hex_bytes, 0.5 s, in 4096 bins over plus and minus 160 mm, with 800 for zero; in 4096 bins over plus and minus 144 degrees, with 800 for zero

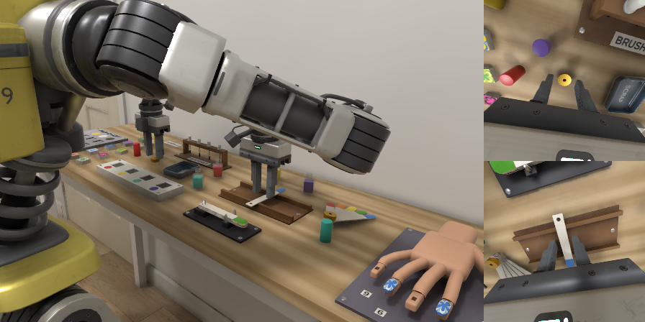R 52 339 777, 0 100 0, -72 0 69, 30. L -263 350 1073, 0 100 0, 74 0 -67, 42. Base. Camera 377, 0 33 94, 100 -1 0

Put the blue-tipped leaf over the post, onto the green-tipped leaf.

8047FC86F801801804B977FE7FB8738008008009E1800800800
